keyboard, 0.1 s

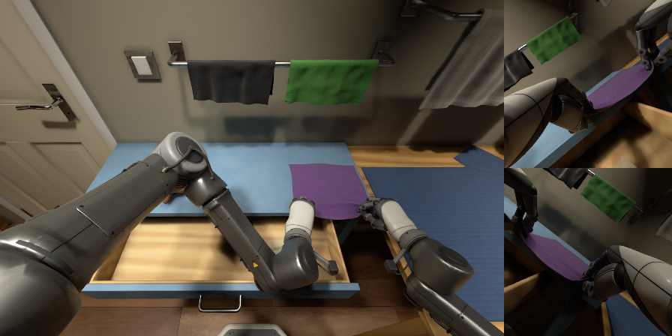R 352 582 349, -10 83 56, -15 -56 81, 0, tips 19 51 131, 26 58 136, 6 58 135, -11 53 132. L 158 583 348, 13 83 54, -19 56 -80, 0, tips 19 -51 131, 26 -62 136, 7 -61 135, -11 -56 132. Base. Head 0 47. Camera 1412, 0 73 68, 100 0 0

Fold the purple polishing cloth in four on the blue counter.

R> a1 r3 s1 k1 L> r4 s1 k1
